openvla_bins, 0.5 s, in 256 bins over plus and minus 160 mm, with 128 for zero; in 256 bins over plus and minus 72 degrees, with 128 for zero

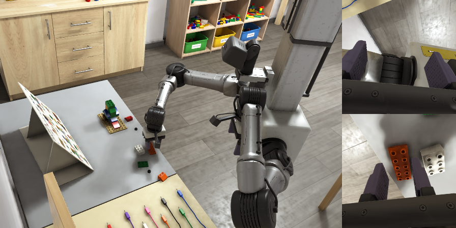R -87 143 1583, -12 76 64, -93 14 -34, 39. L 220 88 1110, -12 76 63, -3 -64 77, 94. Base. Camera 1182, 11 -76 -64

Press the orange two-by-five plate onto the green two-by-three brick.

125 144 141 128 128 128 107 128 128 128 128 128 128 255 128 128 128
